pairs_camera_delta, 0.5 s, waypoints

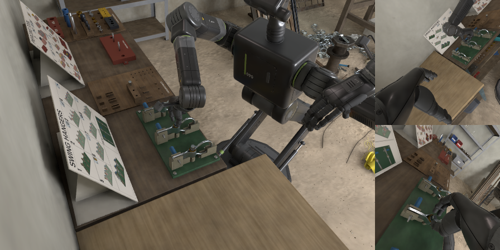R -40 -15 1110, -2 70 71, -34 -68 65, 17, tips 15 31 124, 24 63 125, 7 63 125, -10 41 63, -21 39 59. L 370 -19 805, -2 70 71, 98 -14 16, 96, tips 15 12 123, 21 -106 124, 4 -106 125, -13 -107 122, -28 -104 102. Base. Camera 861, 2 -71 -71

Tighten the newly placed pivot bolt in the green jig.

R: position x=+1 y=-4 z=-2 rotation rx=+1.5 ry=-42.7 rz=-43.1 grip=+1 thumb thumb_x=+0 thumb_y=+0 thumb_z=+0 index index_x=+0 index_y=+0 index_z=+0 middle middle_x=+0 middle_y=+0 middle_z=+0 ring ring_x=+0 ring_y=+0 ring_z=+3 little little_x=+0 little_y=+0 little_z=+1 | L: position x=+0 y=-1 z=+1 rotation rx=-0.1 ry=+0.0 rz=+0.0 | base forward=+0 left=+0 turn_left=+0.0
